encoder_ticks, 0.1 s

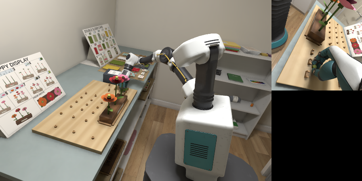R joints -46 136 58 9 77 54, 554 -403 35, 0 0 -100, 5 100 0, 4, tips 15 37 124, 24 58 125, 6 54 124, -10 40 61, -21 40 55. Torso joints 178. Base. Camera 114 544 618, 30 -82 -49, -91 -40 11
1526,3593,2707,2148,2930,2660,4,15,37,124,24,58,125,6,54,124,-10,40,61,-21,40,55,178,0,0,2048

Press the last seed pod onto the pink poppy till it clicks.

1527,3593,2710,2148,2929,2660,0,16,48,120,23,51,122,6,51,123,-10,40,59,-21,40,54,178,0,0,2048
